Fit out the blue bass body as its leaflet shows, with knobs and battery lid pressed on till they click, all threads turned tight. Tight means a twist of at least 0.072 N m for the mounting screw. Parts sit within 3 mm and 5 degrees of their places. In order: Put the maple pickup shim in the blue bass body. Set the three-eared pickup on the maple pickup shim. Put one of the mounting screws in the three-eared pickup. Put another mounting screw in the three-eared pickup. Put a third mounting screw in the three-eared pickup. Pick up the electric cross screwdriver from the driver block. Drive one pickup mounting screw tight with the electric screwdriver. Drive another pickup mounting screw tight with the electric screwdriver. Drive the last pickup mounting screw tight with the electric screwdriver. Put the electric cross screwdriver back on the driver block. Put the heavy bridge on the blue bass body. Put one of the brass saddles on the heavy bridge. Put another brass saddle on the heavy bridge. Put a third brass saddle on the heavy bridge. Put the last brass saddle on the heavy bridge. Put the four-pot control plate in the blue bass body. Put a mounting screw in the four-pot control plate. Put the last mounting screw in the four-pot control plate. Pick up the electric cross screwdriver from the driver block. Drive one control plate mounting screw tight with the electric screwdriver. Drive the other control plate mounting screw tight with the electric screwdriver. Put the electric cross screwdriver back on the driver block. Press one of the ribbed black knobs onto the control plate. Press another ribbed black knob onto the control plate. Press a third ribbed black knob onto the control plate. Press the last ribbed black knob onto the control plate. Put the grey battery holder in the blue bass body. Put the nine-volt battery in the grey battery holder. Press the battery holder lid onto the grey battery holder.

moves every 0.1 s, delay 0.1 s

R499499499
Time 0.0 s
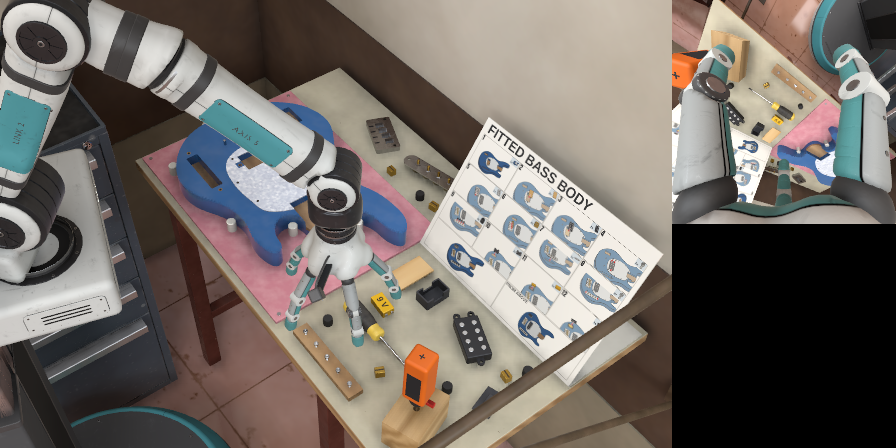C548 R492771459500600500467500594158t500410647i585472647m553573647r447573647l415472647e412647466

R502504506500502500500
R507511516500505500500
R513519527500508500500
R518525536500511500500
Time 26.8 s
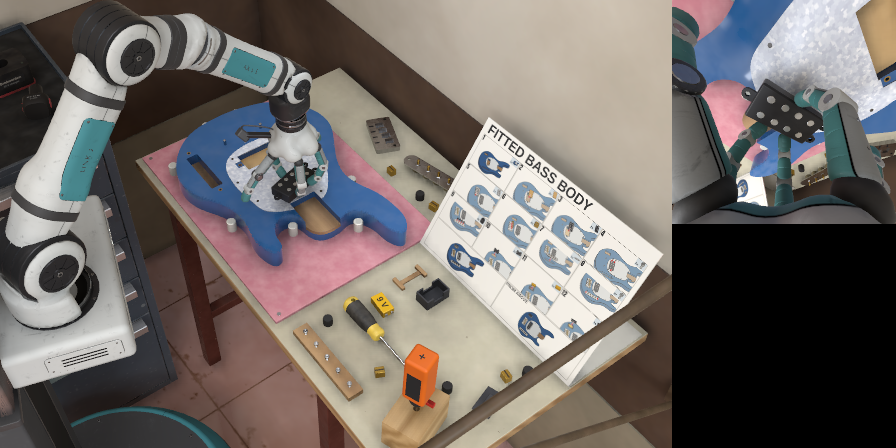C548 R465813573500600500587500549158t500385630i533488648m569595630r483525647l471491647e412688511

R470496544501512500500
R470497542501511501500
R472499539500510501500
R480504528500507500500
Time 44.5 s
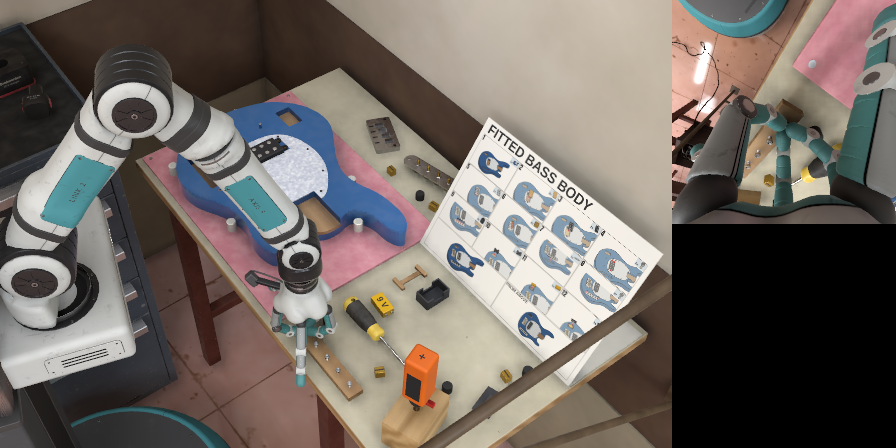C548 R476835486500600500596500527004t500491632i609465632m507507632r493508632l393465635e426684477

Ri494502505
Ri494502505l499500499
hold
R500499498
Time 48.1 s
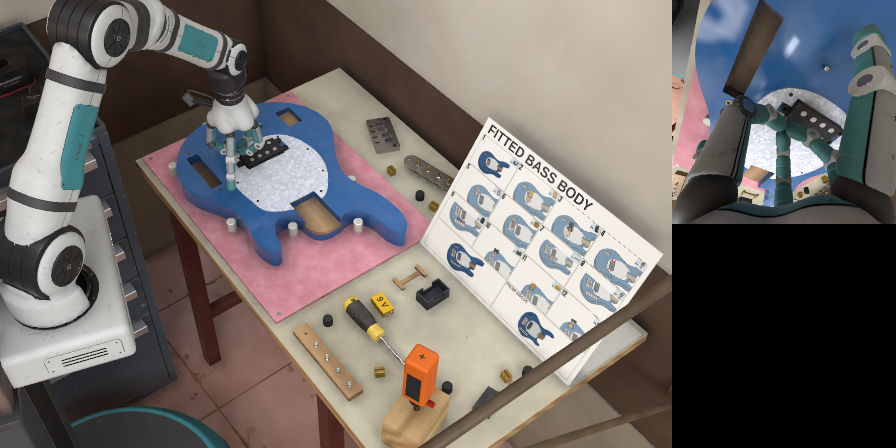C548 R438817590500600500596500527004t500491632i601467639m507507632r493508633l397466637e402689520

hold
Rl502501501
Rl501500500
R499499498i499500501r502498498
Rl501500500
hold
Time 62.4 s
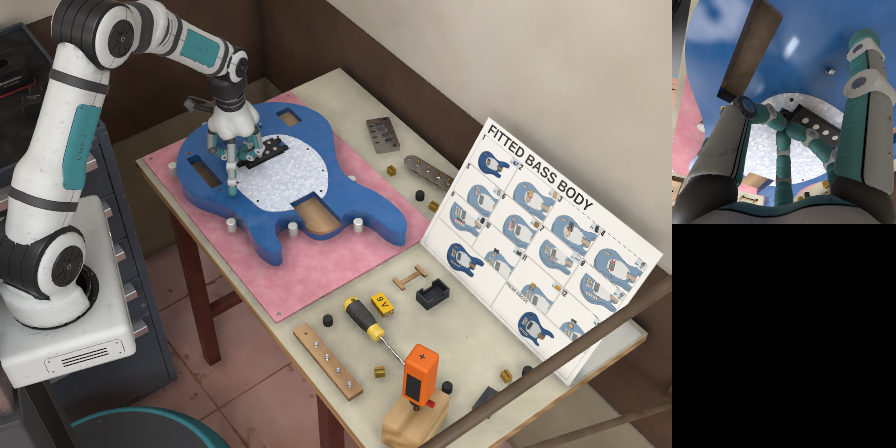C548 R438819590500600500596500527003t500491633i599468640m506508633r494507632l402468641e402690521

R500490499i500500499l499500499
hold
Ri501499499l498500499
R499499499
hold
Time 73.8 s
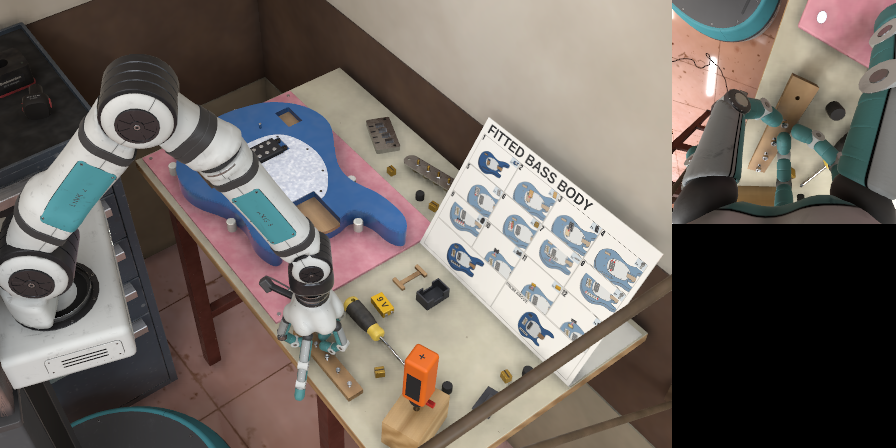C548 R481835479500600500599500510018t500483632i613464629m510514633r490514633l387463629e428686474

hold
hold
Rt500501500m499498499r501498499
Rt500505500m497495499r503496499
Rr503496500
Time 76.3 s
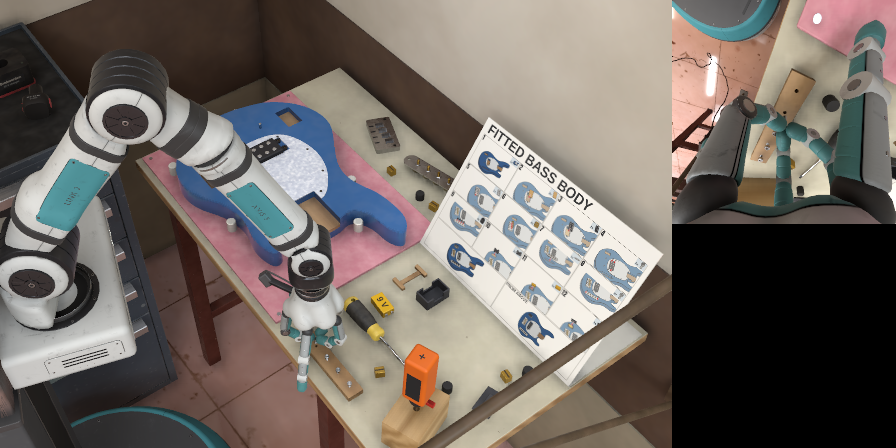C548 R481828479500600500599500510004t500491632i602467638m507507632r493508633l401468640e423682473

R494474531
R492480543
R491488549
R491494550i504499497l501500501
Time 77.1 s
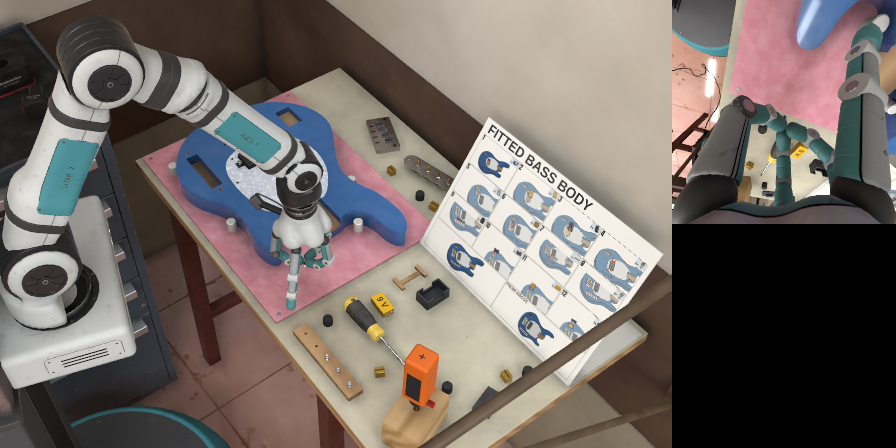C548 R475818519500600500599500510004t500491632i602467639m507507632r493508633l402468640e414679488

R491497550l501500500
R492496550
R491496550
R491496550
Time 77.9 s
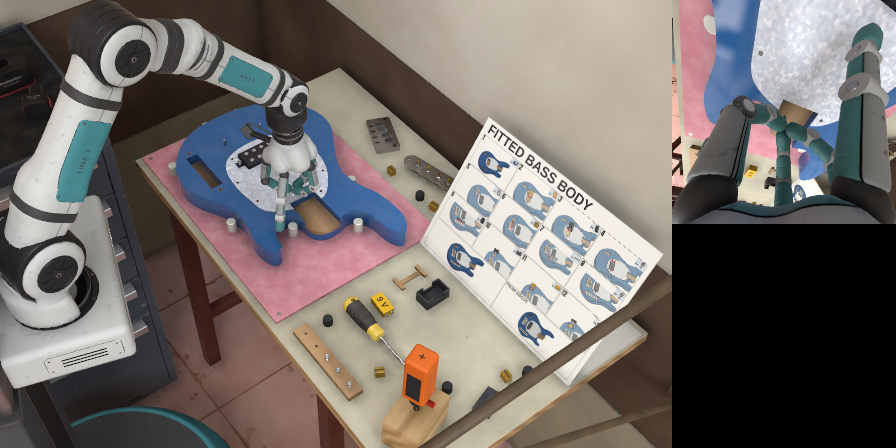C548 R468815565500600500599500510004t500491632i602467639m507507632r493508633l403468641e414687508

R491496550
R491497550
R491497549
R492498547
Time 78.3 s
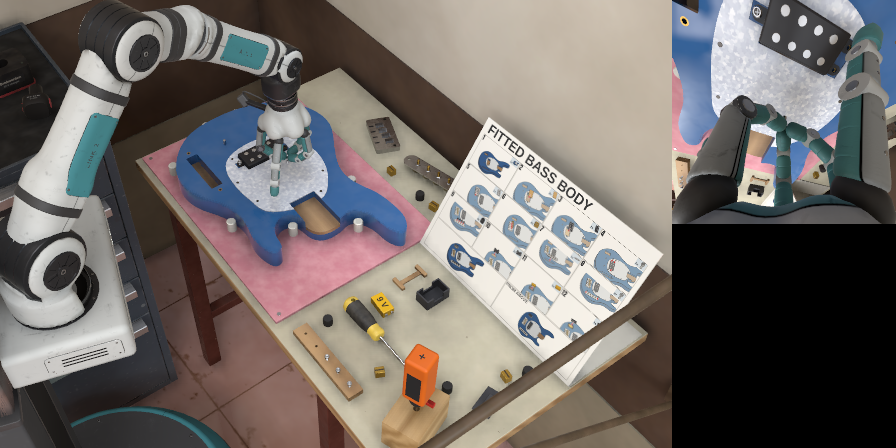C548 R464814590500600500599500510004t500491632i602467639m507507632r493508633l403468641e413695519

R492501544
R494505531
R496507517
R499505506
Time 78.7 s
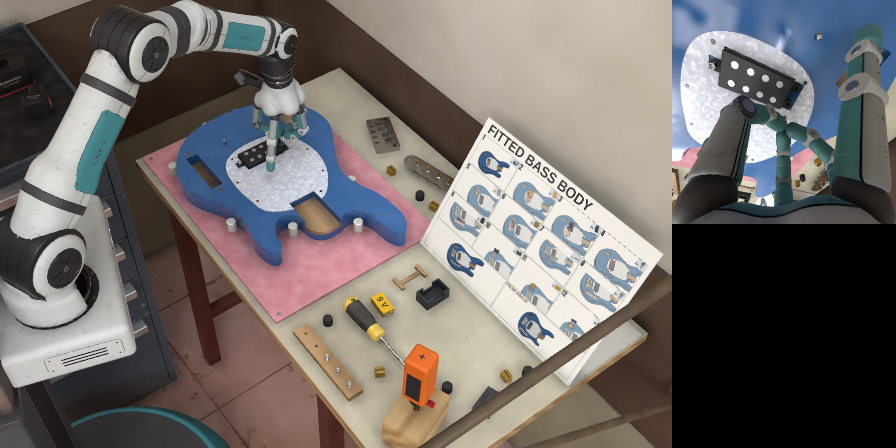C548 R462816602500600500599500510004t500491632i602467639m507507632r493508633l403468641e414702528

hold
hold
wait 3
R499498498
hold
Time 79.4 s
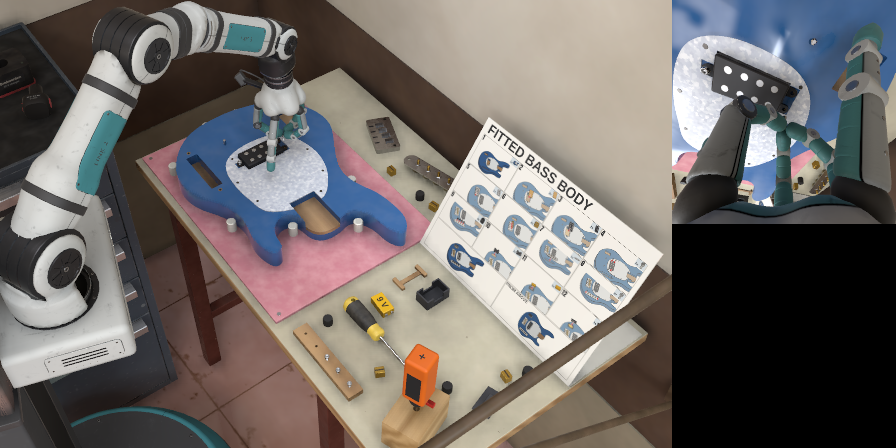C548 R462817602500600500599500510004t500491632i602467639m507507632r493508633l403468641e414703528

hold
R500499498
hold
hold
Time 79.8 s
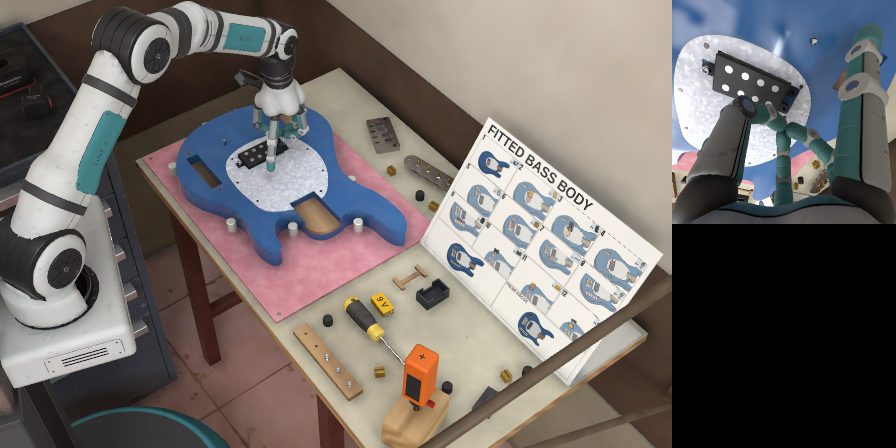C548 R462817602500600500599500510004t500491632i602467639m507507632r493508633l403468641e414703528

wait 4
R499506499
R498512499
R499511499
R499506499
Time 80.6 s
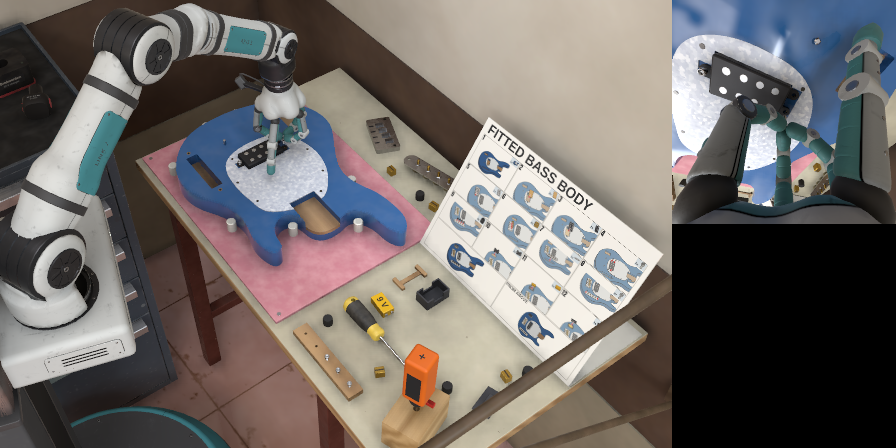C548 R462821602500600500599500510004t500491632i602467639m507507632r493508633l403468641e414704529

R499504499
R499504499
R500503499
R499504498
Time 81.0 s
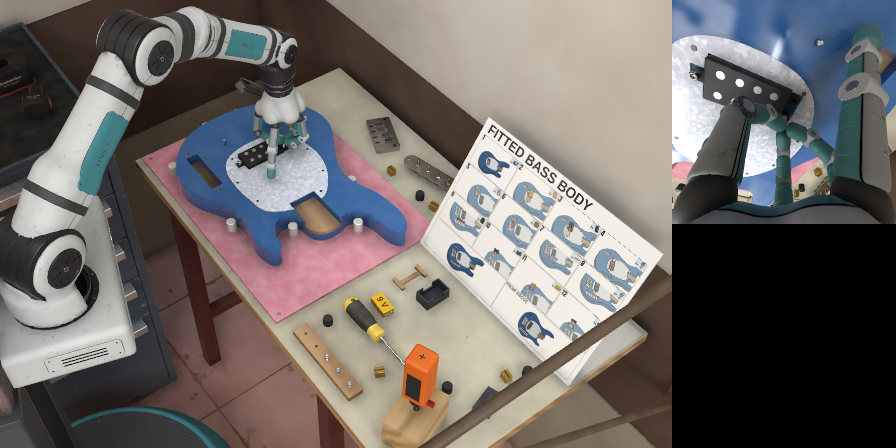C548 R462822602500600500599500510004t500491632i602467639m507508632r493508633l403468641e415705529

hold
Rt500501500
hold
hold
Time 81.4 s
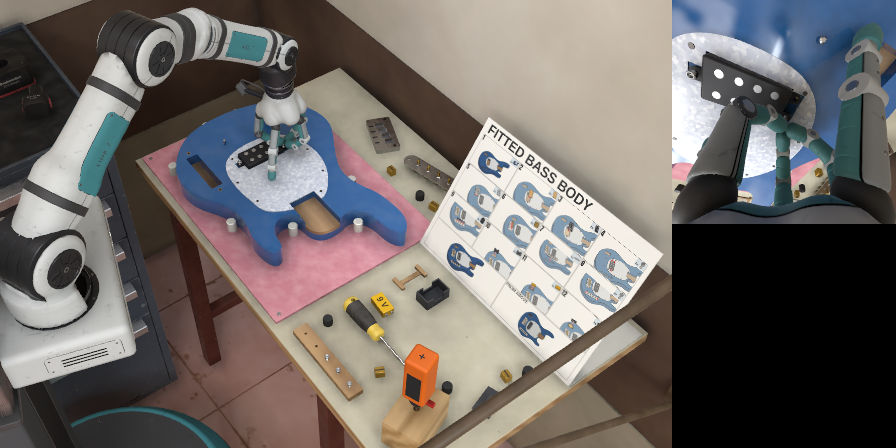C548 R462823602500600500599500510004t500492631i602467639m506508632r492509633l403468641e415705529

hold
R498494500
R498487500t500500501m497498498r505497497
R499484499m498499499l499500500
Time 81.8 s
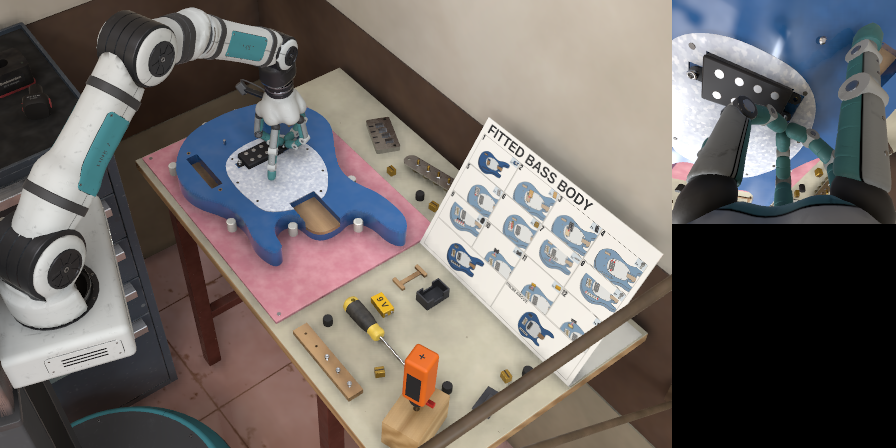C548 R461821602500600500599500510004t500491632i602467639m506508632r493509633l403468641e414704529

R500485498r502498498l498500499
R500490498i504498497l497499499
R500495499l498499498
Rl498499499
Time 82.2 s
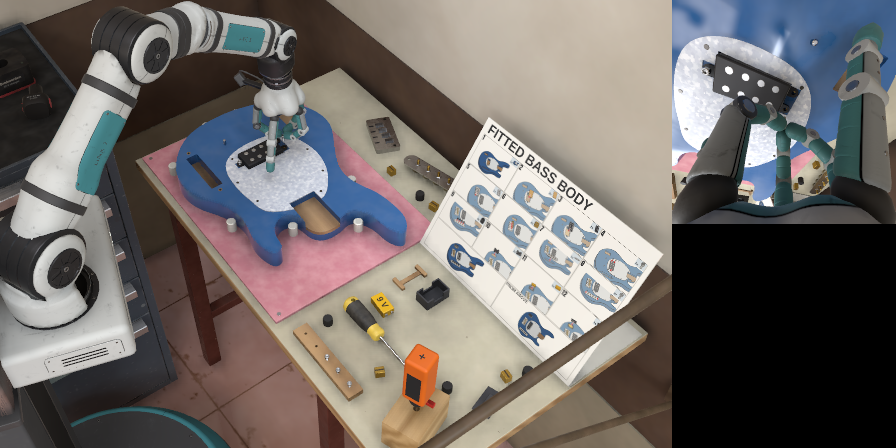C548 R461817602500600500599500510004t500491633i603467638m506507632r493508633l400467639e414703528

Rm498499499
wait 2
Rl500500499
hold
Rl501500500
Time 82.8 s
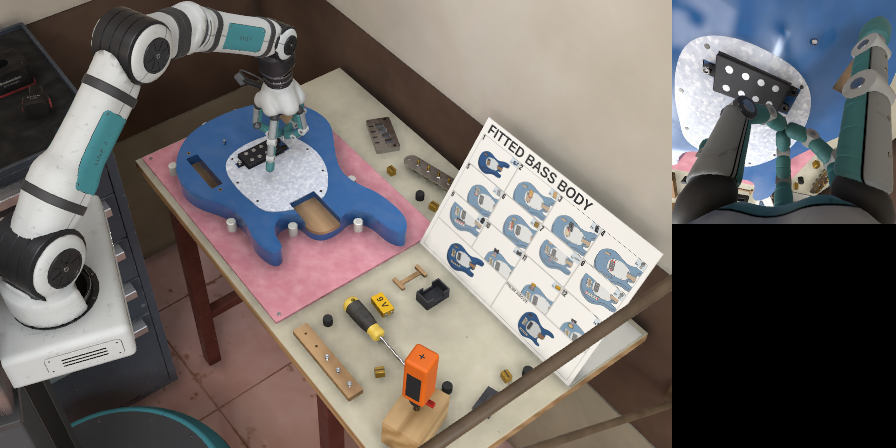C548 R462817602500600500599500510004t500491633i605466636m506507632r493508633l399467638e414703528

R499500499r503498498l501501501
R499505499
R499511499t500502499l502501501
R499511499i499500500
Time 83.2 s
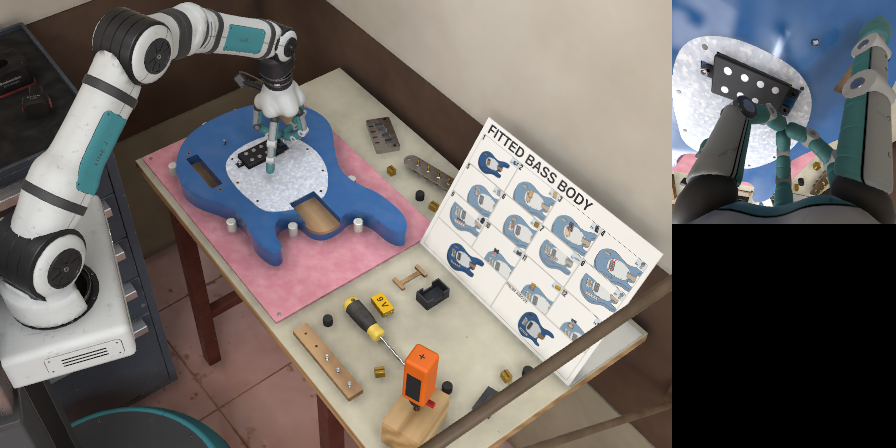C548 R461820602500600500599500510004t500491633i605466636m506507632r493508633l400468639e414704529

R499507499m498498499l501500501
R499505499
R500504499l501500501
R500504499m497498498
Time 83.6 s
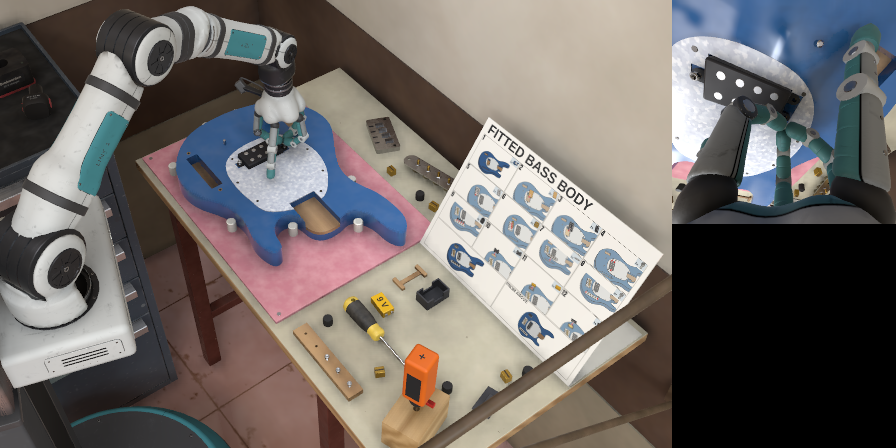C548 R461822603500600500599500510004t500491633i600467640m507507633r493508633l401468640e415705529

R500505498i504499497
hold
hold
hold
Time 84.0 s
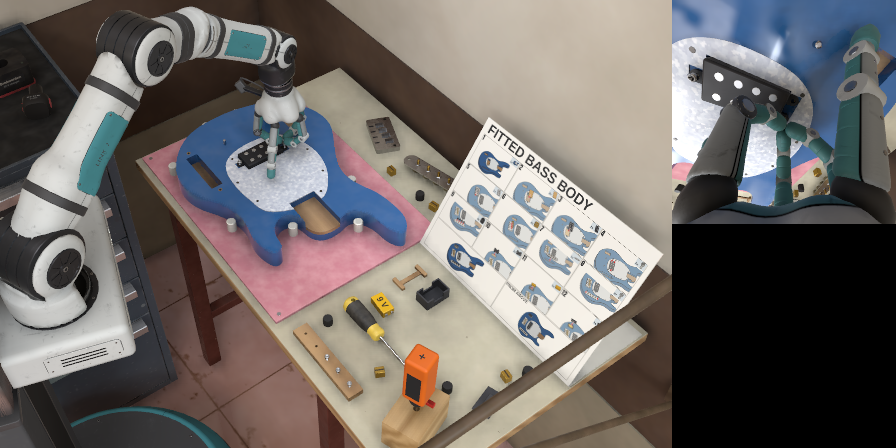C548 R461822603500600501599500510004t500491632i601467639m507507632r494508632l402468641e415705530

hold
hold
R499497497
R499490497
R500485498t500503498
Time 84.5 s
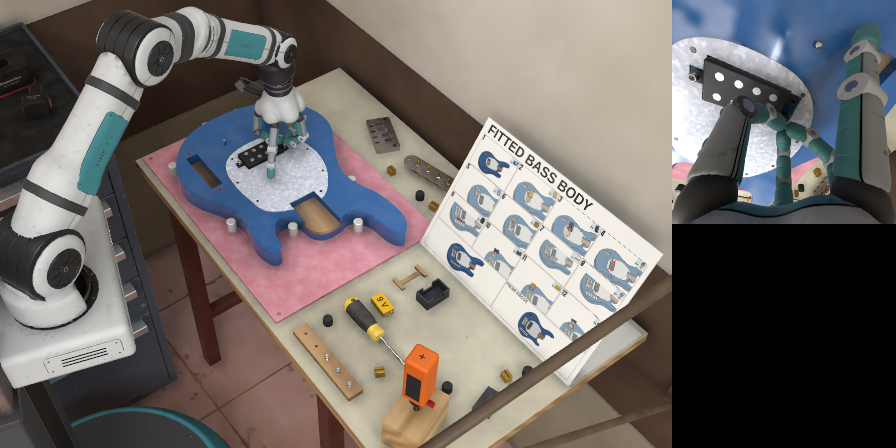C548 R461822602500600500599500510004t500491633i601467639m507507633r493508633l402468641e414704529

R499484499
R499490499
R499496499
hold
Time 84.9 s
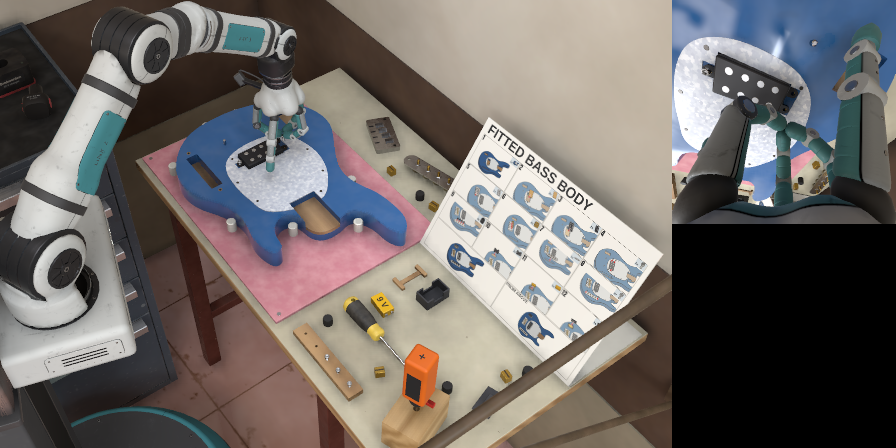C548 R461817602500600500599500510004t500491633i601467639m507507633r493508633l402468641e414703528

hold
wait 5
R500505499
R500512499
R499512499
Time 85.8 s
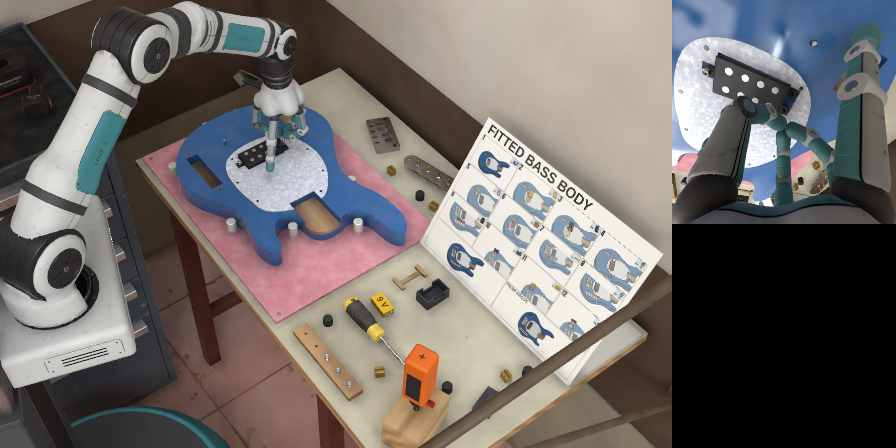C548 R461820602500600500599500510004t500491633i601467639m507507633r493508633l402468641e414704529

R499507499
R499504499
R500503498
R500503499
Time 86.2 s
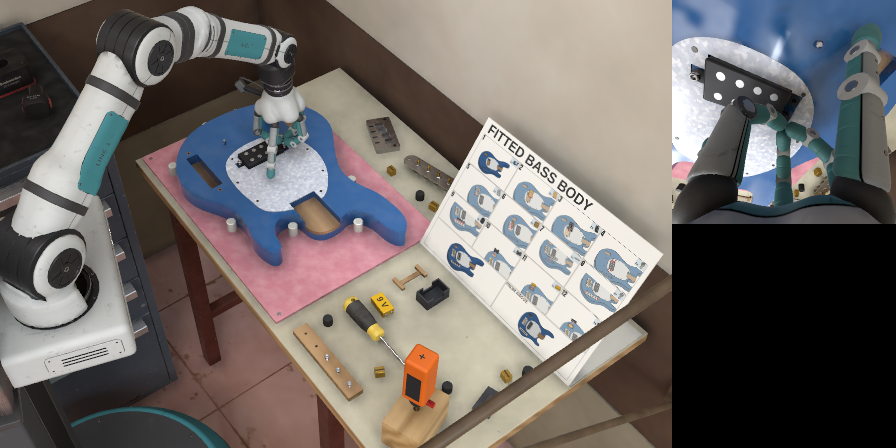C548 R461823602500600500599500510004t500491633i601467639m507507633r493508633l402468641e415705529

R499503499
hold
hold
hold
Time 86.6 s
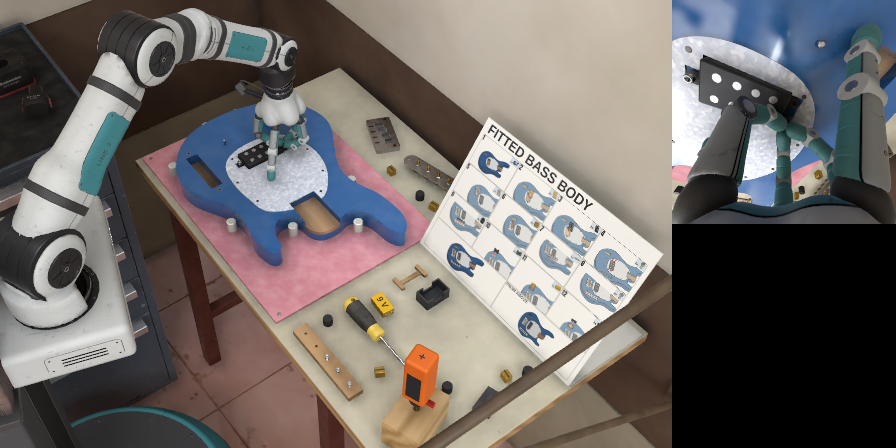C548 R461824603500600500599500510004t500492633i601467639m507507633r493509633l402468641e415706530

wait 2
Rt500501499i502500499m499499499r501498499
Rt500499500i501500500m500499500r500499500
Rm500501500r500501500
Rm501501500r500501500
Rt500498500i501499499m501502499r499502499l498499499
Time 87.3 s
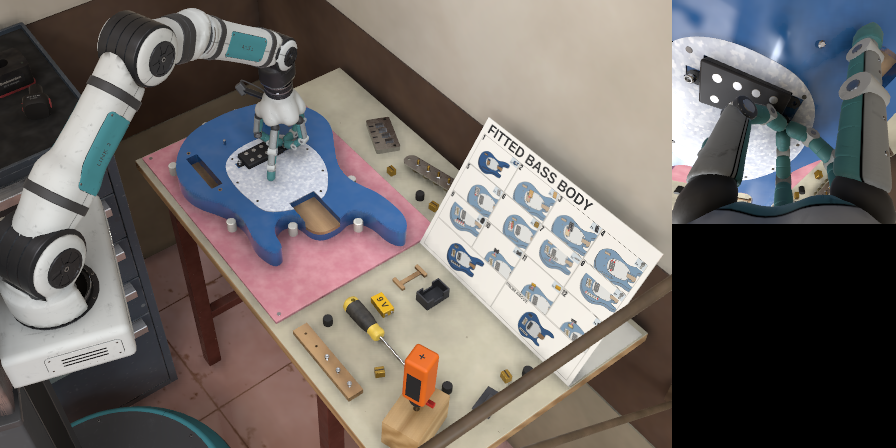C548 R461824603500600500599500510005t500491633i601467639m507507633r493509633l402468641e415706530

Rt500495500i506498495m502504499r498504499l493498495
Rt500493500i508497493m503506500r497505500l490497492
Ri507498495m502505500l490497492
Ri506498495r499502500l492497493
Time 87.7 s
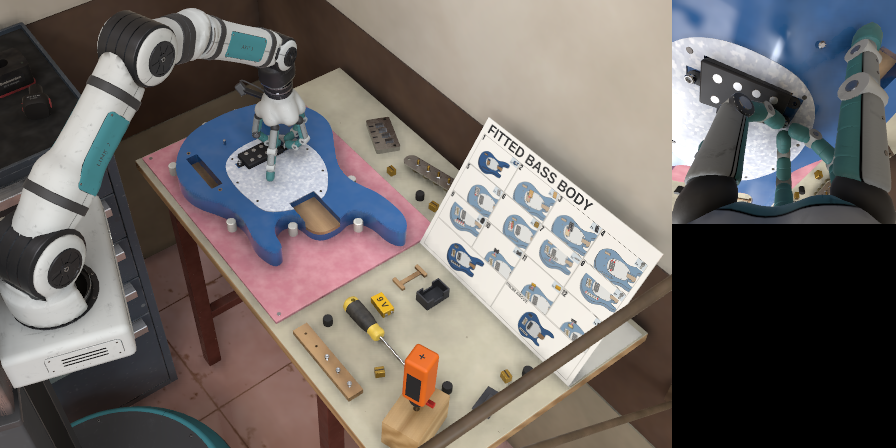C548 R461824603500600500599500510015t500485633i603466638m510512632r490513633l395466635e415706530

Ri504499497
Ri506498495l497499497
Ri505498495l498500498
Ri504499496
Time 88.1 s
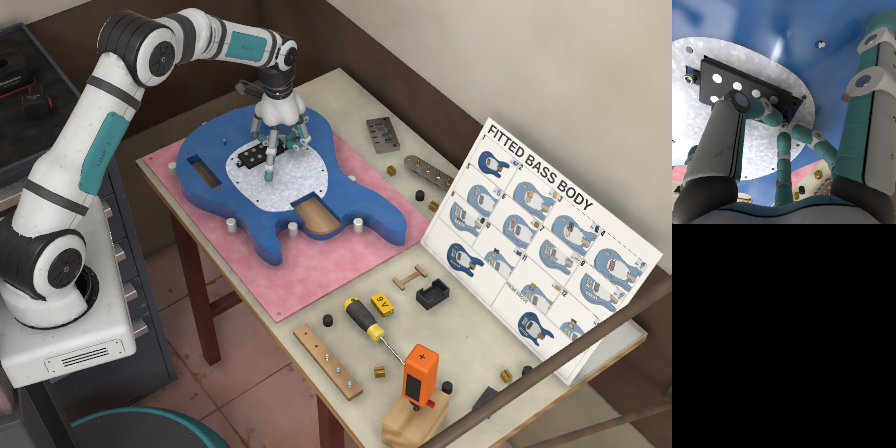C548 R461824603500600500599500510018t500483633i610464632m510514632r490514633l388464629e415706530

Ri503499497l499500500
Ri503499498l500500501
R500493497l500500501
R501484493i502499498
R503481481
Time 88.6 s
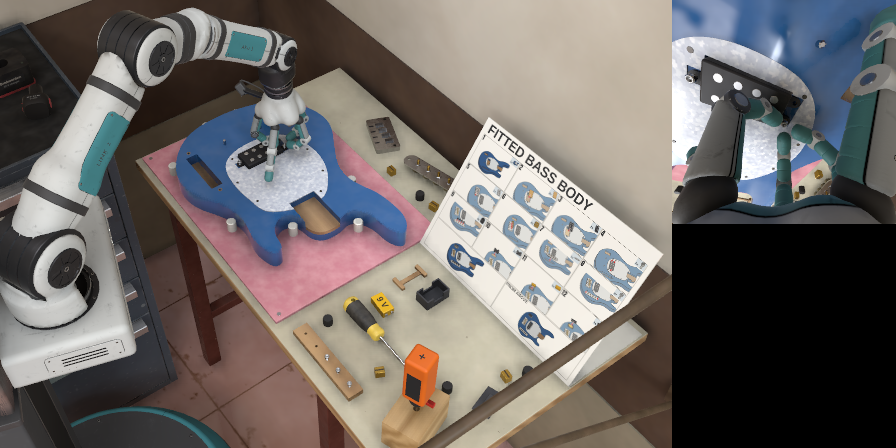C548 R462822602500600500599500510018t500483633i611464630m510514632r490514633l387464629e414704528

R506486463i501500499l499499499
R509492451
R510497447
R510501447
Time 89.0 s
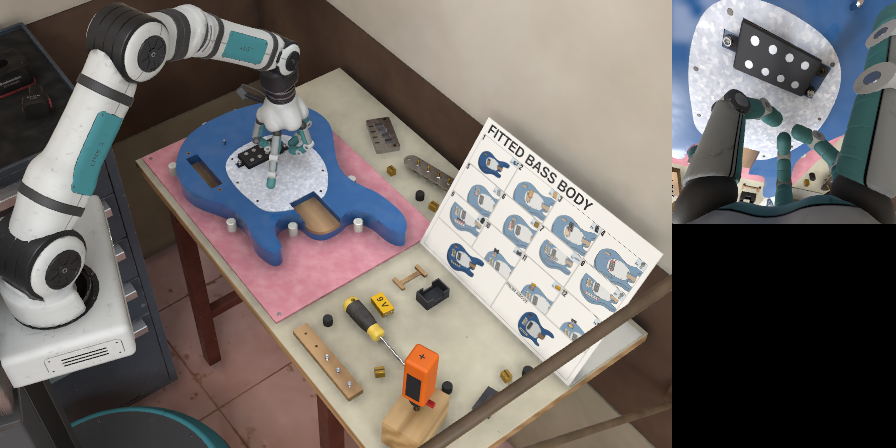C548 R465817583500600501599500510018t500483633i612463629m510514632r490514633l387463629e414694518

R510502447
R510501447
R509501446
R509502446
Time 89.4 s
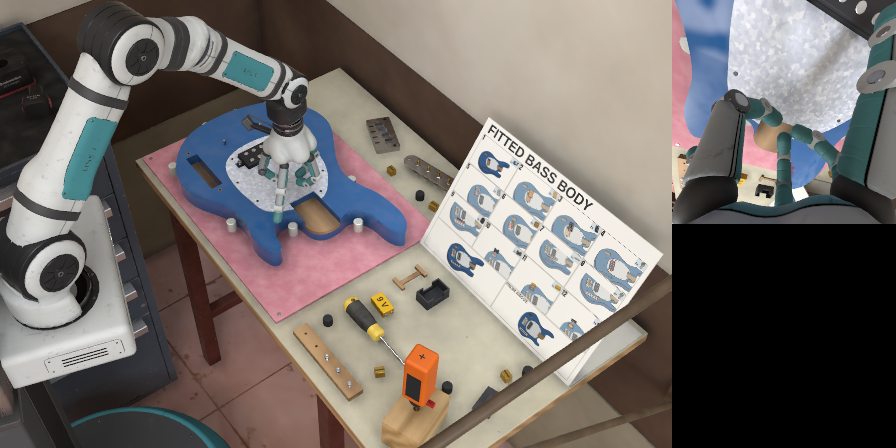C548 R469818559500600501599500510018t500483633i613463629m510514632r490514633l387463629e415687507

R510502447
R510502447
R509502447
R509501447
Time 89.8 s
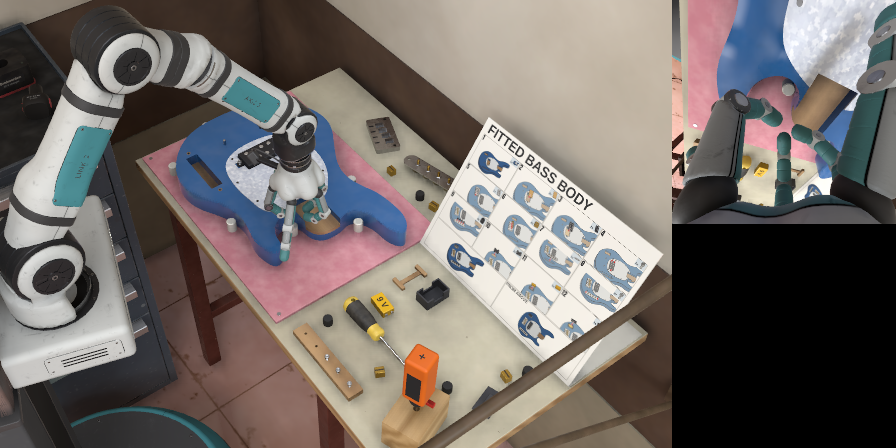C548 R473820539500600501599500510018t500483633i613463629m510514632r490514633l387463629e416683496

R510501447
R510502447
R510502447
R510502447
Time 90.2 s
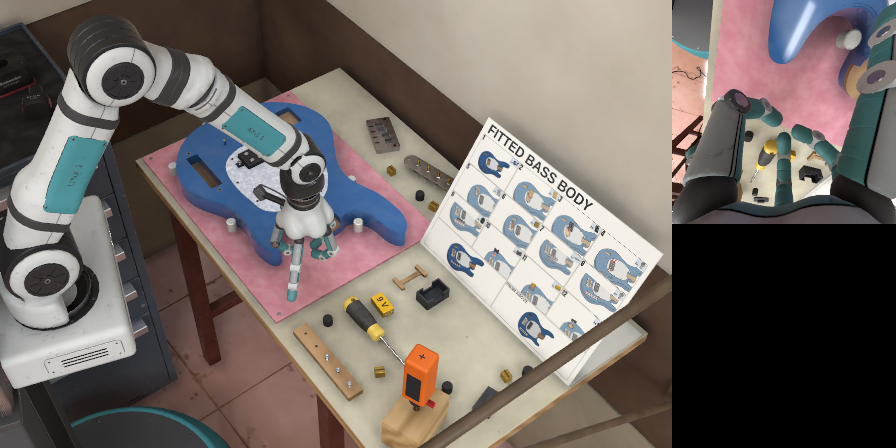C548 R478821516500600501599500510018t500483633i613463629m510514632r490514633l387463629e417681487

R510502447
R509502447
R509502447
R509503448
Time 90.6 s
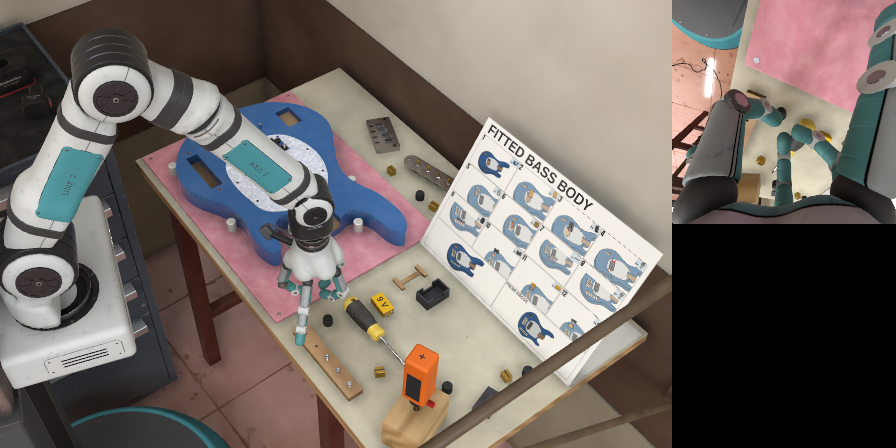C548 R482822493500600501599500510018t500483633i613463629m510514632r490514633l387463629e420680477

R509505450
R508508459
R505510474
R502508487
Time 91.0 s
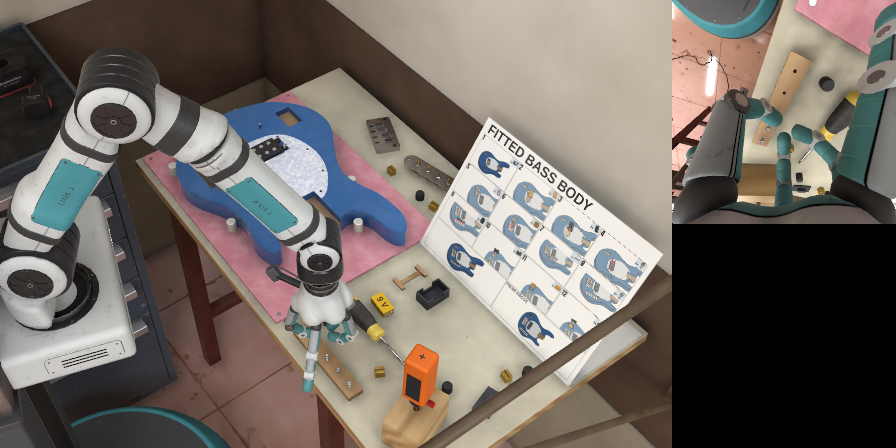C548 R486825474500600501599500510018t500483633i613463629m510514632r490514633l387463629e424682470

hold
R499500499
hold
hold
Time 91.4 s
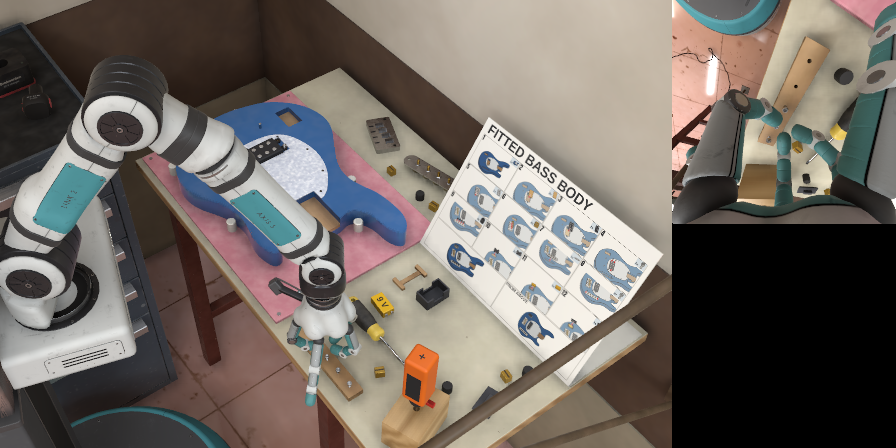C548 R486827472500600500599500510018t500483633i613463629m510514632r490514633l387463629e425683470

hold
hold
R499499501
hold
hold
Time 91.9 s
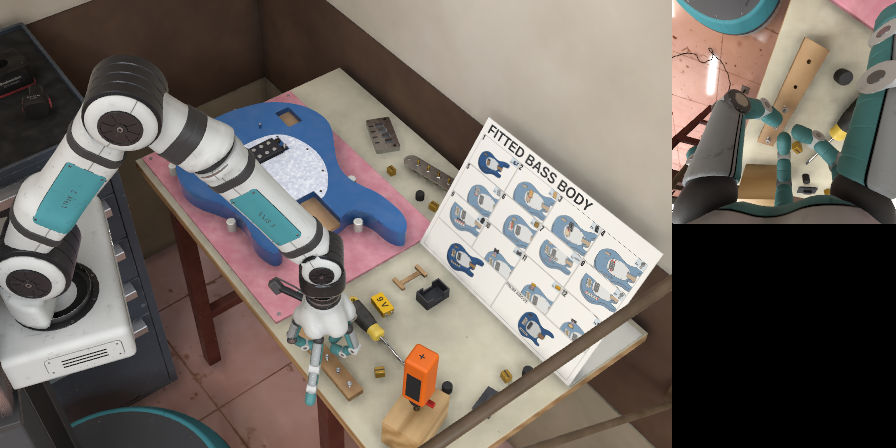C548 R486827472500600500599500510018t500483633i613463629m510514632r490514633l387463629e425683470

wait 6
R500506500
R500513500499501500500
R499515499
R499513499
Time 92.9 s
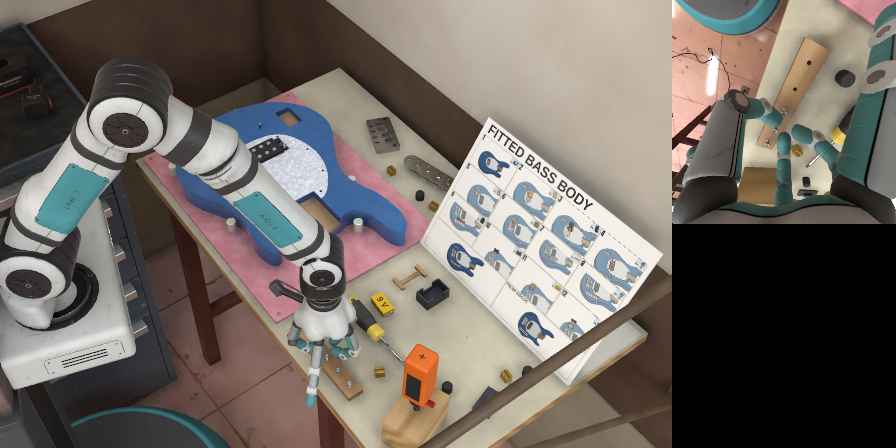C548 R486831472500600499600500509018t500483633i613463629m510514632r490514633l387463629e428685470

R499511499
R499508500
R499504500
hold
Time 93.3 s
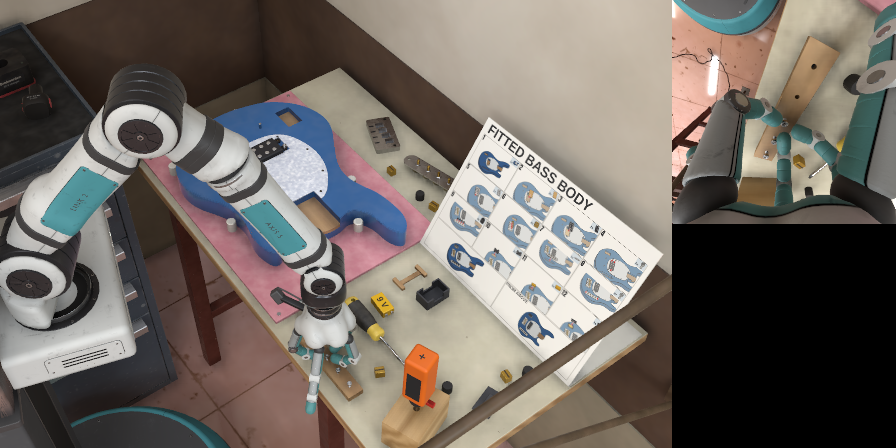C548 R486835472500600499600500509018t500483633i613463629m510514632r490514633l387463629e431687471

hold
Rt500502500m499499500r501499500
Rt500505500m497496500r503496500
hold
Rt500505500m497496500r503496500
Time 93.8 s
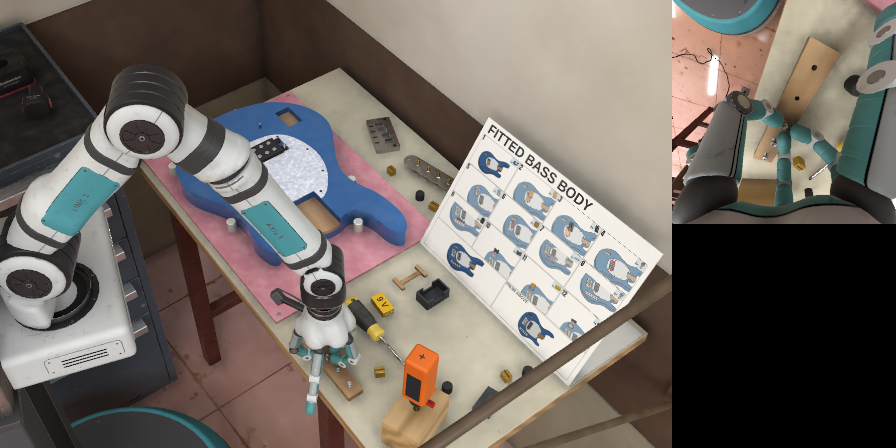C548 R486835472500600499600500509010t500488633i613463629m508511633r492511633l387463629e431687471

Rt500505500m497496500r503496500
Rt500505500m497496500r503496500
Rt500505500m497496500r504495500
R499500499t500501498i499500501m499499498r502498498
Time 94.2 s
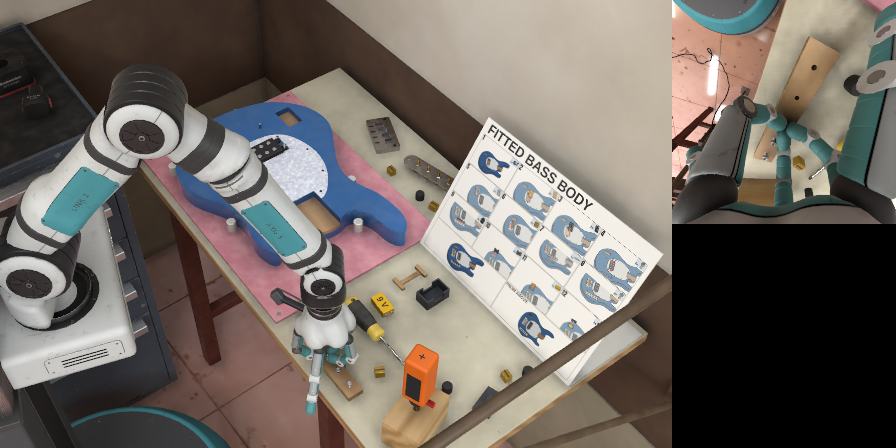C548 R486835472500600499600500509004t500491634i613463629m507508634r493508634l387463629e430687471

Rt500502497i495502504m498498496r502498496l503501503
Ri494502505r502498496l505502505
Ri494502505m498499498r502499498l506502506
Ri495502504m498498499l505502505
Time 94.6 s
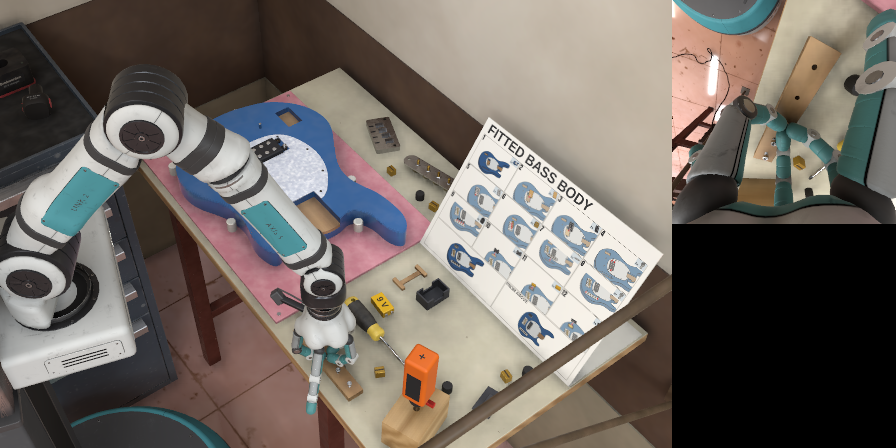C548 R486835472500600499600500509004t500491632i607465633m507508632r493508633l391464633e431687470

Ri495502504
Ri494502504l502501502
hold
R500499499i495501503
